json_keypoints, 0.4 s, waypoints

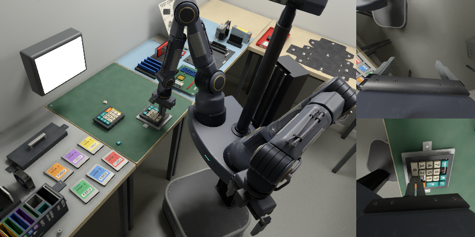R 249 -276 52, 0 0 -100, 54 -84 0, 5. L 327 412 356, 0 0 -100, 0 100 0, 110. Base. Camera 708 623 1054, -37 -60 -71, -90 42 11
{"right": {"points": [248.6, -275.4, 171.8, 242.0, -265.2, 51.8, 255.5, -286.1, 51.9]}, "left": {"points": [327.1, 412.6, 476.4, 326.7, 477.4, 356.3, 326.8, 347.4, 356.5]}, "base": [0.0, 0.0, 0.000]}

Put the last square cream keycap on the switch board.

{"right": {"points": [279.4, -303.9, 191.1, 261.1, -287.2, 71.1, 298.0, -320.8, 71.1]}, "left": {"points": [326.5, 412.8, 477.1, 326.3, 477.6, 357.1, 326.3, 347.6, 357.2]}, "base": [0.1, 0.0, 0.000]}
